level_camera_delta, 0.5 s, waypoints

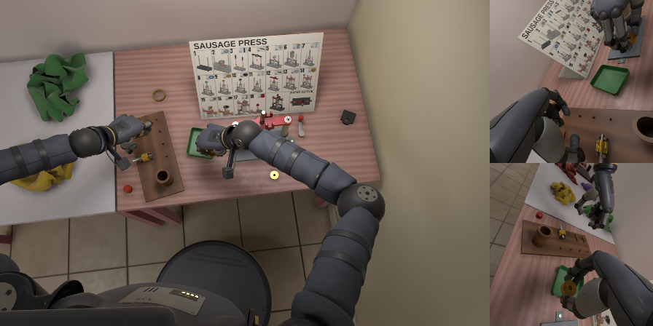R -100 984 307, 0 100 0, -95 0 30, 19, tips 15 30 124, 24 65 125, 6 65 125, -10 41 57, -21 41 52. L -318 977 342, 0 100 0, -60 0 -80, 21, tips 17 -22 107, 17 -71 108, 7 -44 74, -10 -40 66, -22 -39 59. Base. Camera 1869, 0 96 27, 100 0 0

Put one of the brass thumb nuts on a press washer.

R534393528500489500485t501520493i499491498m500491496r499501499l500500500 L500500500500500500499t500500500i500500500m500500499r500500500l500500500 B500500500
